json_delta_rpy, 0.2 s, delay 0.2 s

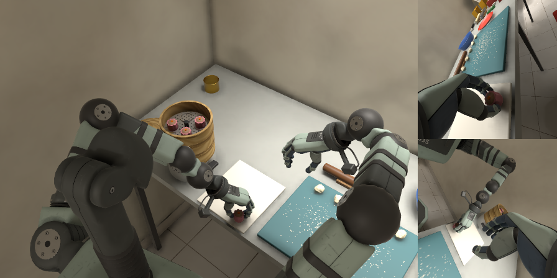R 495 -160 261, -2 14 -99, -9 99 14, 34, tips 13 16 104, 18 62 106, 3 63 105, -11 63 102. L 446 -17 31, 0 1 -100, -52 86 1, 26, tips 13 -20 104, 20 -59 105, 5 -58 105, -8 -34 53. Base. Camera -144 -306 1022, 60 37 -72, 46 -89 -7

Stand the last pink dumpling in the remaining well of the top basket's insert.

{"left": {"position": {"x": 0.2, "y": 0.0, "z": 20.4}, "grip": 0.12, "thumb": {"thumb_x": -0.1, "thumb_y": -1.2, "thumb_z": -0.4}}}
